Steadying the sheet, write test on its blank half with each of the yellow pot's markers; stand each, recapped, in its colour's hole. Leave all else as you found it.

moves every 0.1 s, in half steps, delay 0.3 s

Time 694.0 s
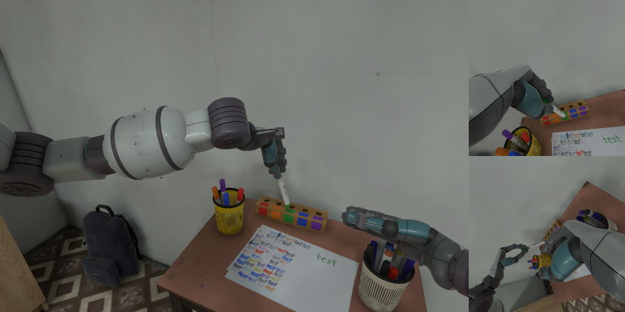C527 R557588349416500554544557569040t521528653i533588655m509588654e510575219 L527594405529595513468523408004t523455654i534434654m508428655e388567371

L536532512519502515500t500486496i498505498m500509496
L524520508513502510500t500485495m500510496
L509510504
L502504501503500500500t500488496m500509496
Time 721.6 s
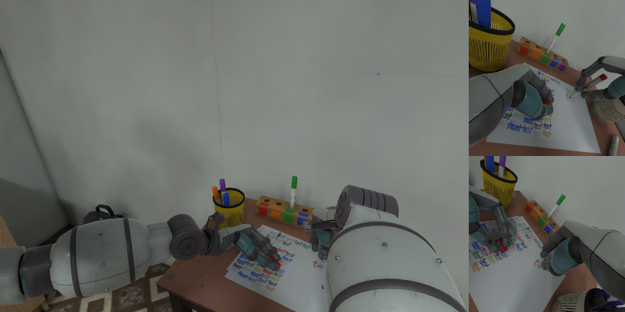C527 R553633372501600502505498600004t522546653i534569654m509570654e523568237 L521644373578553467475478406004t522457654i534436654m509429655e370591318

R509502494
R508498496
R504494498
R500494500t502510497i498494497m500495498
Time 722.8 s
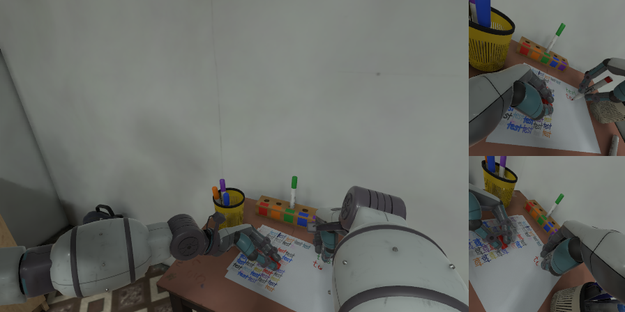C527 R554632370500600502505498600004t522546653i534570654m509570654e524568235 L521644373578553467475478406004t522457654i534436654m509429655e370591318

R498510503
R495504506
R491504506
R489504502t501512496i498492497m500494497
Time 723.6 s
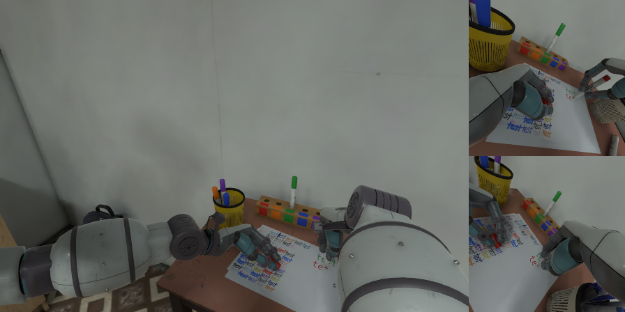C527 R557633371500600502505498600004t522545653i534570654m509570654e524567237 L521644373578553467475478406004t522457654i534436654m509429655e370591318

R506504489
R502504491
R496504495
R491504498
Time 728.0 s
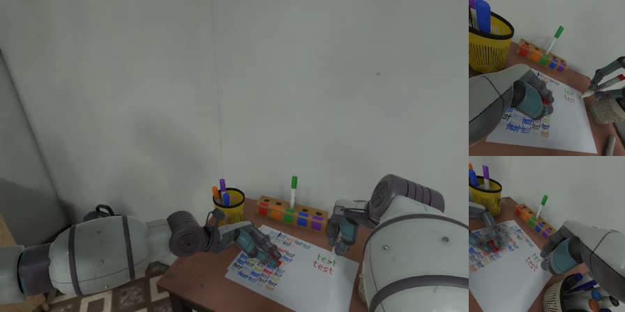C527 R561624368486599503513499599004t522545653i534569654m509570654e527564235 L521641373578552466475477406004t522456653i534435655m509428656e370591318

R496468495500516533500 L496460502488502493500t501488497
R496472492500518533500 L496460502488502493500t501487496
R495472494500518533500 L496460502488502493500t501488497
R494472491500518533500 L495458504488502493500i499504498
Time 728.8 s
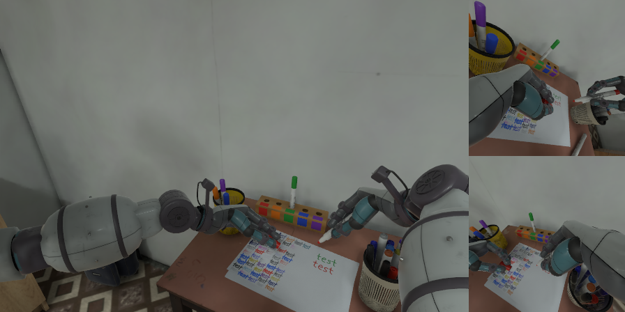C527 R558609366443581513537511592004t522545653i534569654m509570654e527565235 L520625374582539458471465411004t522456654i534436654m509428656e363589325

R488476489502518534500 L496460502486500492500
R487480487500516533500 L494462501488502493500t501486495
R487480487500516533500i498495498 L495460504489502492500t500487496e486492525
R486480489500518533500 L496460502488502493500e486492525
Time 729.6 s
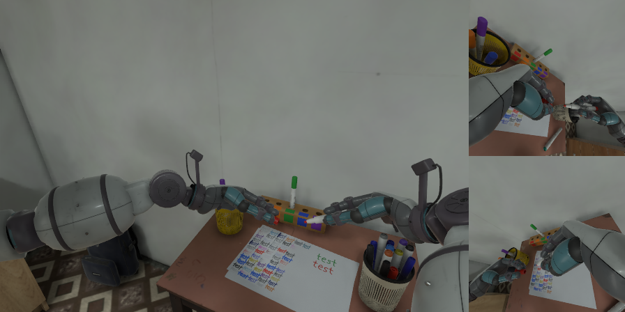C527 R552598362417546531549532581004t522545653i533569654m509570654e521569229 L518606375585521452466453419004t522456653i534435654m509428656e358587332

R476480489500516533500t501510497 L495462504488500493500
R477480487500518533500 L496460505488500493500
R475482486501516531500 L496460502488502493500
R476482489503514530500 L496464502489502494500
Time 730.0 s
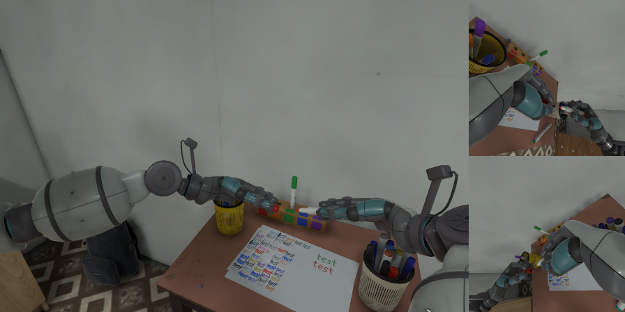C527 R547592360413525542549545575004t522545653i534569654m509571654e516573225 L517598375585512449462448424004t522456653i534435654m509428656e356586335

R480488493500512523500t501511497i498494498m500494497 L497472500492502494500
R488492496501508516500t501510497m500495497 L500484500494500495500
L500492500
R498500499500500503500i499495498m500495498
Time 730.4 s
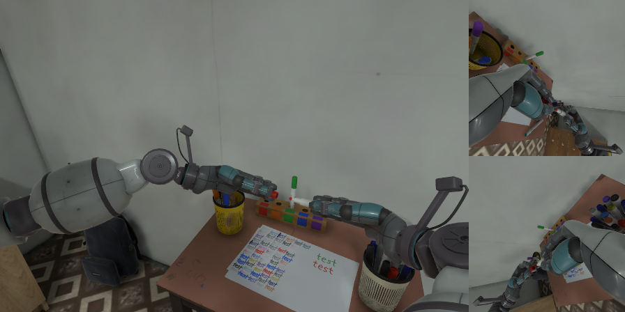C527 R542587358415506553547555569004t522545653i534569654m509571654e508577219 L516589375586504448459444428004t522456653i534435654m509428656e355586337

hold
R500502500
R499502502
R487502510500498503500
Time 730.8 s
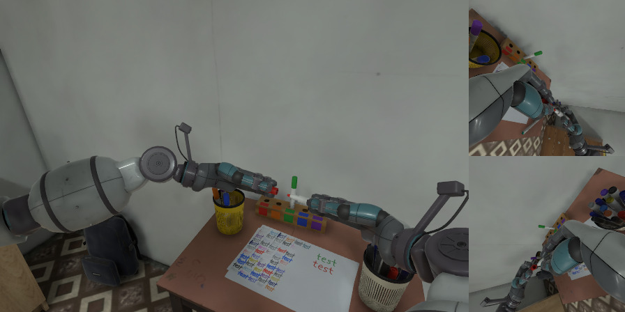C527 R541586358416502555546557568004t522545653i534569654m509571654e505578218 L516587375586501448458443429004t522456653i534435654m509428656e355586337

R478504519502496504500
R475504519
R481500515
R484498511 L500500500
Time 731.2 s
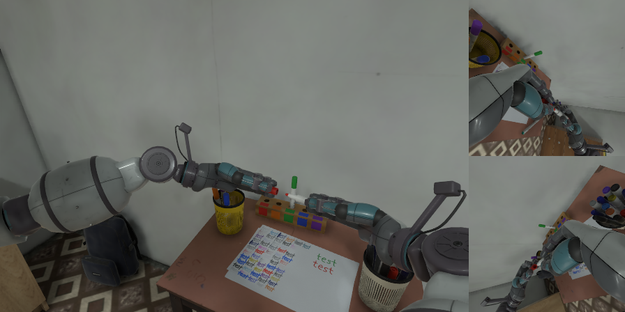C527 R539587359416501554544557569004t522545653i534569654m509571654e505578218 L516587375586501448458443429004t522456653i534435654m509428656e355586337

R486500509
R486502509
R486500509
R491500506
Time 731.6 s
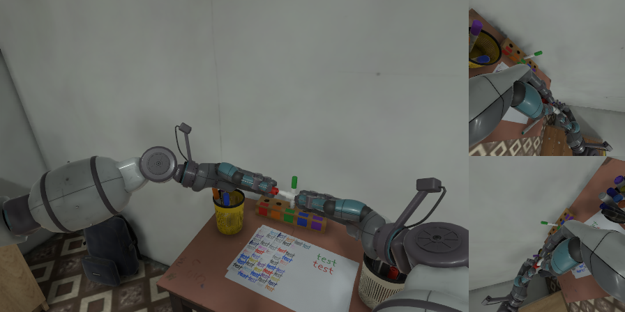C527 R535587362415500553543557570004t522545653i534569654m509571654e503579221 L516587376586501448458443429004t522456653i534435654m509428656e355586337

hold
hold
R492500504
R487500507 Lt501486496
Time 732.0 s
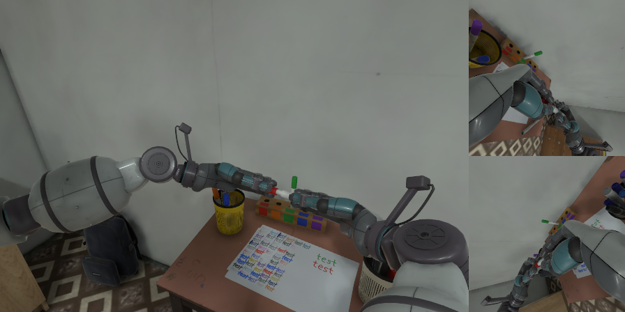C527 R533587364415500553544557569004t522545653i534569654m509571654e502580221 L516587376586501448458443430004t522456653i534435654m509428656e355586337

R486500509
R488500509
R490500507
R490500507t501512496i498494498m500493497 Lt501485495m499510495
R487500507t501514496i498493498 Lt501483494i498505498m499511495
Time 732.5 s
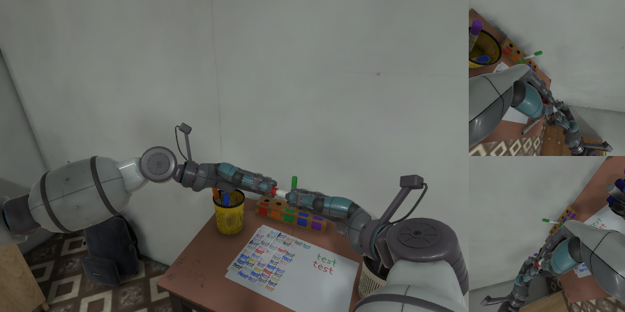C527 R531587365415500553543557569004t522545653i534569654m509571654e501580222 L516587375586501448458443430004t522456653i534435654m509428656e355586337

R487500507t502516494i498492497m499492496 Lt501482494i498506498
Lt501481493i498507497m499511495
R491498506t502517494
hold
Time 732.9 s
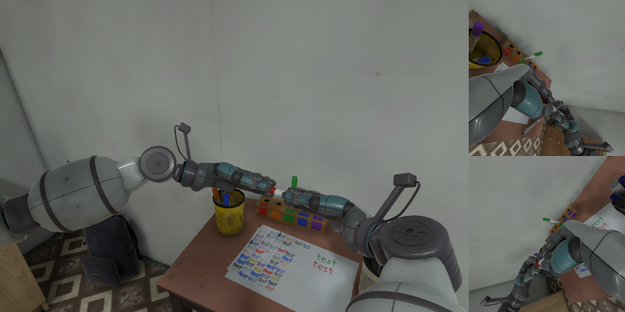C527 R530587366415500553544557569004t522545653i534569654m509571654e501581222 L516587376586501448458443429003t522456653i534435654m509429655e354586337

hold
R498500499t502516495
R506500495 Lt501482494i499505498
R512500491t501514496i498493498m500493497
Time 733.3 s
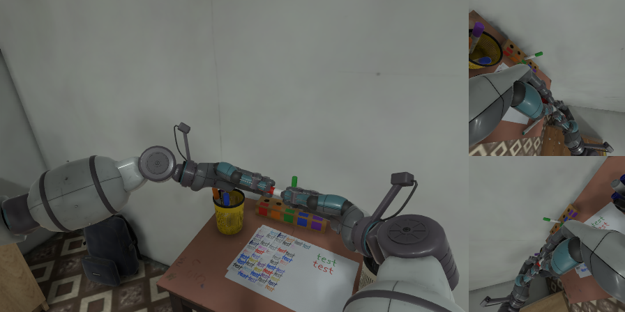C527 R529587366416500554544557569003t522546653i533569654m509570654e501581222 L515587376586501448458443429003t522456653i533436654m509429655e354585337

R514500491 Lt501483495m500510496
R513500493t501509497i499495498m500495498 Lt500488497i499503499m500508497
Rt501511497 Lt500487496
Rt501512496i499494498m500494497 Lt500485495i498504498m499510495
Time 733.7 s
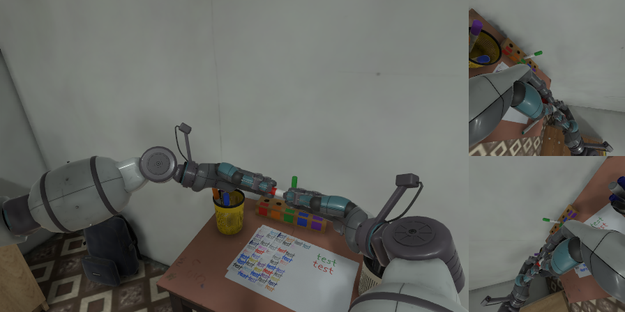C527 R530587365415500553544557569004t522546653i533569654m509570654e501581222 L516587375586501448458443430003t522456653i534436654m509429655e355586337

Rt501514496i498493498m500493497 Lt501484495i498505498
R504500498t501510497i498495498m500495498
R500500500t500503499i499498499m500498499
R496500502t500499500i500500499m499500500
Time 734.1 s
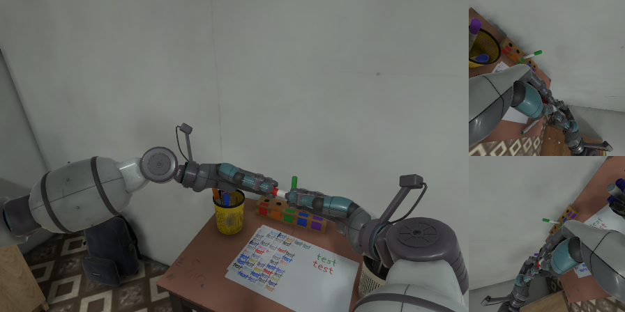C527 R531587365415500553543557570004t522545653i534569654m509571654e502580221 L517587375586501448458443430004t522456653i534435654m509428656e355586336

R496500502i500501500m500501500
Rt500499500i500501500 Lt500487496i499504499m500509497
Rt500499500i500501500m500502500 Lt500489497i499503499m500508497
R504500498t500497500i500503500m500504500
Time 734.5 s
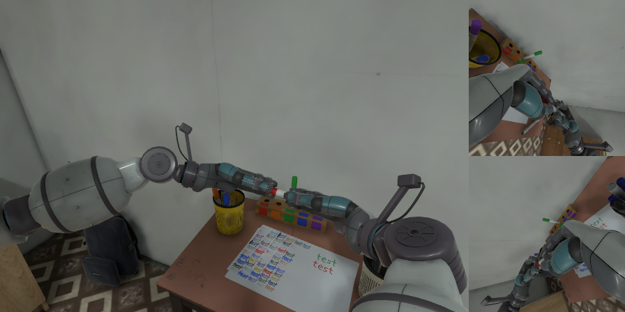C527 R531587365415500553543557569006t522544653i534570654m508571654e501580222 L516587375586501448458443429003t523456653i533435654m509429655e355586336

R518500489t500493500i500507500m500508500 L496500502
R535500477t500491500i500512500m500511500 L491500506
R555500464t500489500i500512500m500511500 L483500512
R571502453t500490500i500510500m500509500 L478500516
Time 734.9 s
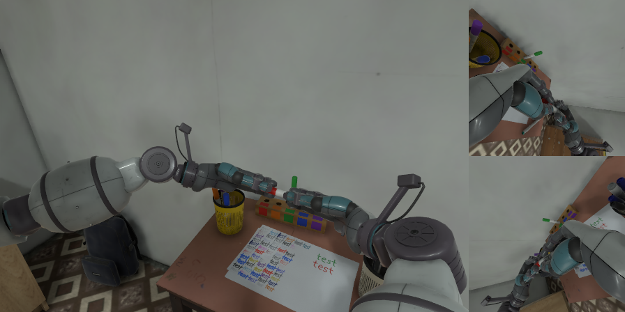C527 R531587365415500553543557570011t522542653i534573654m509574654e501580222 L516587376586501448458443430004t522456654i533434655m509428656e355586337

R582502449 L474500521502500501500
R579504452 L475498523505502504500
R565504461500502500500 L477494530511502508500
R546506472 L482490537519502515500
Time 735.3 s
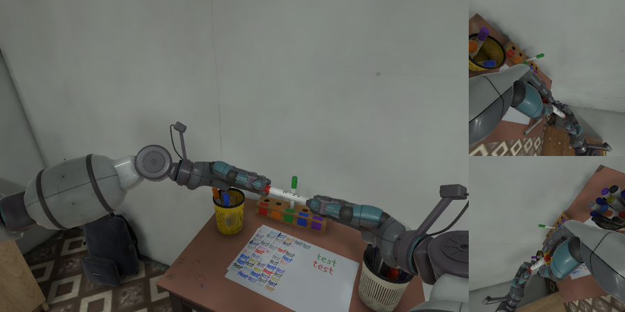C527 R544587357415500553544557569037t522530653i534586654m509587654e506578219 L512587378586501448458443429004t522456654i533434655m509428656e352585338

R524506485 L488488539525502517500
L493486542528502519500t499488496
L493488542529504522500t499489496
L494486541529504522500
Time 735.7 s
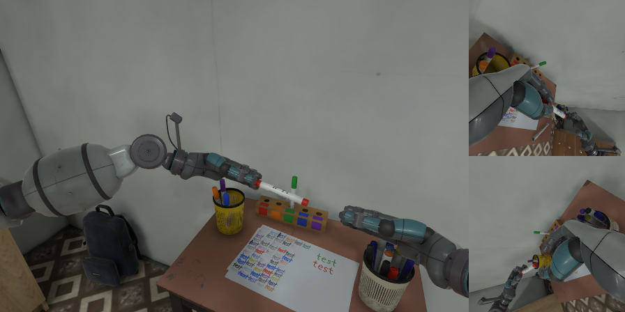C527 R556588349416500554544557569040t522528653i534588654m509588654e511575217 L508586385584513448462447424004t522456654i533434655m509428656e348582343

R500500500 L496490538529502522500i500503499
L499492534529502522500t500488496i500504499m499509496
L500492533531502521500i499503499
L503492530531502521500t500489497
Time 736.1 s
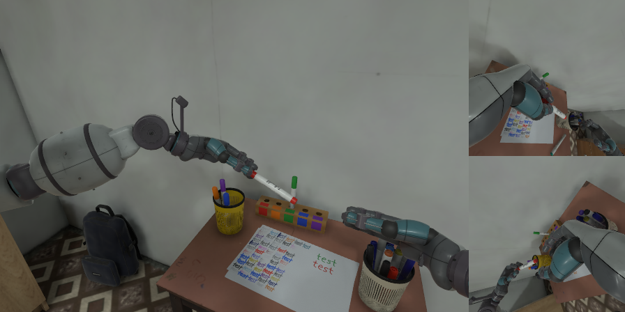C527 R557588349416500554544557569040t522528653i534588654m509588654e512574218 L506585394579537451467459415004t522456653i533435654m509428656e350578352

L502494527529502522500t500488497i499503499m500509496e516480538
L502494527529504522500t500489497
L505498524529504522500m500508496
L507502520529502522500
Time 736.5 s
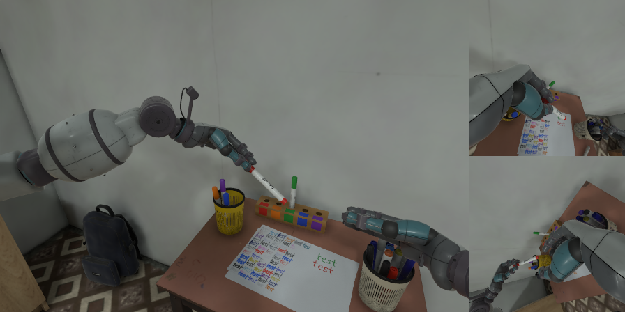C527 R557588349416500554544557569040t522528653i534588654m509588654e512574217 L506584401571558461471473408004t522456653i533435655m508428656e353575360

L510504520530502520500m500509496
L508504519530502520500
L509508517529502522500
L509510517529502522500
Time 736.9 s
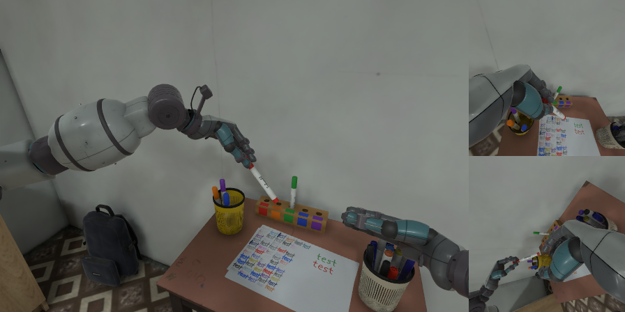C527 R557588349416500554544557569040t522528653i534588654m509588654e512574218 L506585407559576474472489405004t522456653i534435655m509428655e357571367

L510516513529502522500
L510518513530502520500e526490515
L512520511530504520500
L512522514530502520500
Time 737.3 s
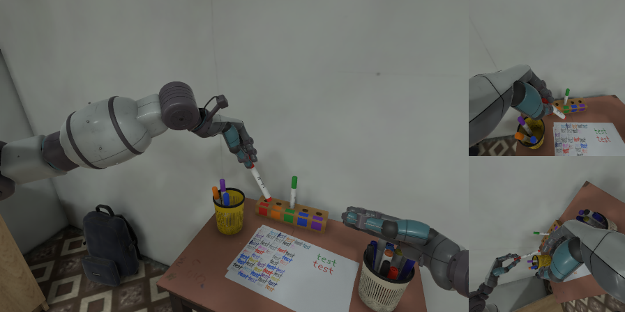C527 R557588349416500554544557569040t522528653i534588654m509588654e512574218 L507588411546588490471505405004t522456653i534435655m509428656e363569370

L520528513529502522500
L529532515529502522500
L539536515530502520500
L543538516527502518500t500487496m499510496
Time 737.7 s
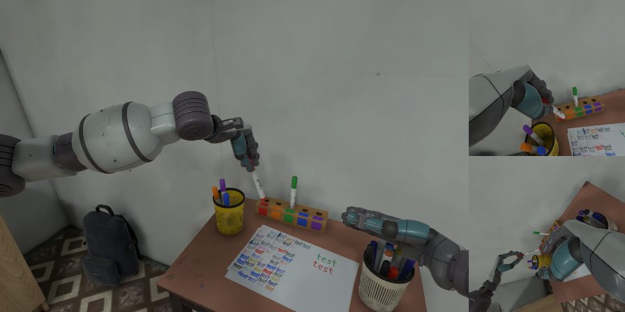C527 R557588349416500554544557569040t522528653i534588654m509588654e512574218 L509593415532594509467520408004t522456653i534435655m509428656e369568373

L536530512520502513500t500486495i499504498m499510495e546492502
L524520508513502510500t500485495m499511495e530492503
L509508504
L502504501502500501500t499490497i499502499m499509496
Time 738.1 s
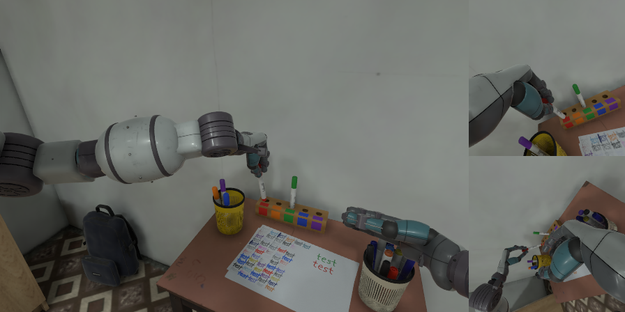C527 R557588349416500554544557569040t522528653i534588654m509588654e512574217 L517600419518595527461532414004t522456653i534435655m509428656e380568372

hold
hold
hold
hold
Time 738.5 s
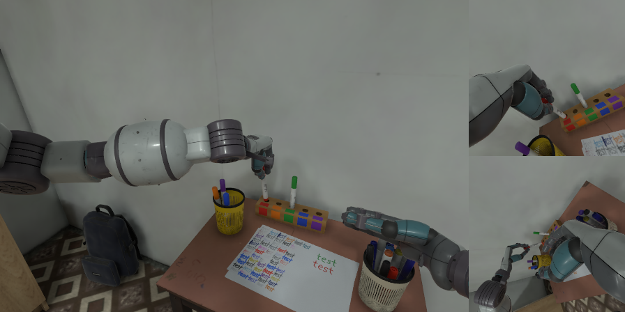C527 R557588349416500554544557569040t522528653i534588654m509588654e512574218 L519602420515594531460535415004t522455653i534435654m509428656e384567373

L506506509503500500500
L509512514504500498500
L507518513504500498500
L504518505
L498512499
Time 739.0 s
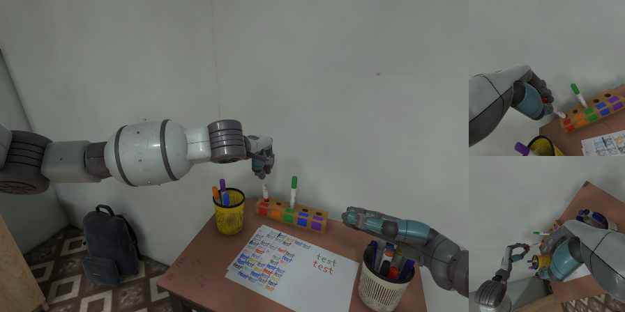C527 R557588349416500554544557569040t522528653i534588654m509588654e512574218 L519603421515594532460535415004t522456653i534434654m508428656e385567373

L498506496
L500502500496500502500
L502502507492500504500
L509502522484500508500t499489496i499503499
